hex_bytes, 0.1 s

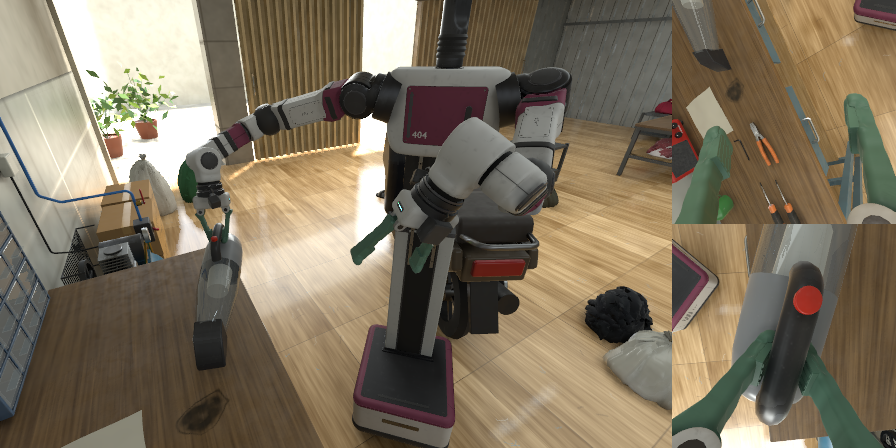R -326 456 751, 6 97 -24, -98 1 -19, 12. L 82 303 430, -42 89 18, 89 36 28, 100. Camera 639, -1 48 87, 100 1 0

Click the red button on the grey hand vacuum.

7BA80D8B1800800800FFF800800800800800800000
